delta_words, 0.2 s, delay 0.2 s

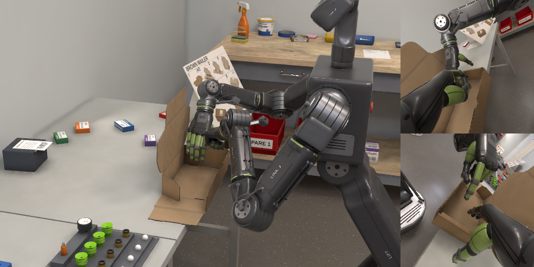R 25 793 1853, -1 100 1, -24 1 -97, 96, tips 15 -12 123, 21 106 124, 4 106 125, -13 107 122, -28 104 102. L 75 754 1732, -8 98 17, 38 19 -91, 0, tips 33 -78 95, 29 -108 122, 5 -40 64, -10 -38 59, -22 -37 54. Base. Camera 1704, 0 36 93, 100 -1 0

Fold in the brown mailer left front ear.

R left 3 up 38 near 5 tipaway 2 cw 3 tipleft 10t500500500i500499501m500500500r500500500l500499501 L left 27 up 5 near 69 tipaway 3 cw 16 tipleft 1t500500500i500498499r500500500l500500500 B500500500
